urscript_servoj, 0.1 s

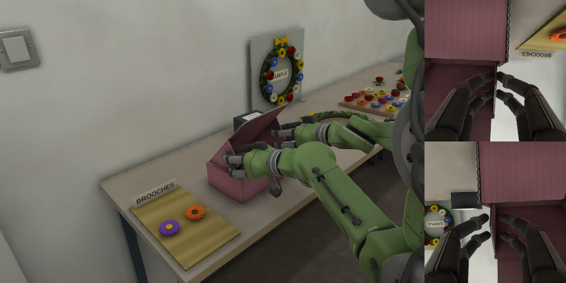R joints -30 -34 19 106 113 43 141, 496 -102 112, 95 -3 -32, 4 100 2, 17, tips 18 -18 146, 18 15 146, -18 15 147, -18 -17 146. L joints -32 -28 9 111 114 44 139, 497 88 112, 95 1 -32, -1 100 -2, 0, tips 19 7 146, 18 -7 146, -18 -7 146, -18 7 146. Torso joints 716. Base. Camera -17 548 516, 71 -55 -45, -64 -76 -8
servoj([-0.5231, -0.5891, 0.3332, 1.8462, 1.9671, 0.7443, 2.4692]) # right
rq_move(221) # right
set_thumb([0.018, -0.018, 0.146]) # right
set_index([0.018, 0.015, 0.146]) # right
set_middle([-0.018, 0.015, 0.147]) # right
set_ring([-0.018, -0.017, 0.146]) # right
servoj([-0.5551, -0.4801, 0.1604, 1.9382, 1.9813, 0.7738, 2.4308]) # left
rq_move(255) # left
set_thumb([0.019, 0.007, 0.146]) # left
set_index([0.018, -0.007, 0.146]) # left
set_middle([-0.018, -0.007, 0.146]) # left
set_ring([-0.018, 0.007, 0.146]) # left
set_torso([0.716])
set_base([0.000, 0.000, 0.0000])

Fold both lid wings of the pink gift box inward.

servoj([-0.5627, -0.6460, 0.3368, 1.9059, 1.9348, 0.7841, 2.4787]) # right
rq_move(222) # right
set_thumb([0.018, -0.017, 0.147]) # right
set_index([0.018, 0.016, 0.146]) # right
set_ring([-0.018, -0.016, 0.146]) # right
servoj([-0.5550, -0.4793, 0.1588, 1.9370, 1.9775, 0.7716, 2.4373]) # left
set_thumb([0.019, -0.002, 0.142]) # left
set_index([0.018, 0.005, 0.141]) # left
set_middle([-0.018, 0.008, 0.139]) # left
set_ring([-0.018, -0.008, 0.139]) # left
set_base([0.000, 0.000, -0.0001])
